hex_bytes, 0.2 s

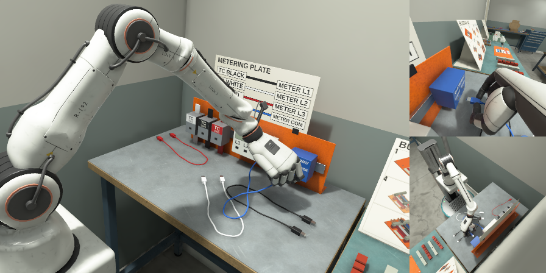R 304 521 838, 32 89 32, 70 1 -72, 2, tips 25 50 154, 26 82 156, 9 64 89, -14 61 79, -32 59 72. Base. Camera 596, 3 42 91, 100 -8 0

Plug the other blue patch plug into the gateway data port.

800800800800800800FFF800800800800800800800800800800800800800800800800800800
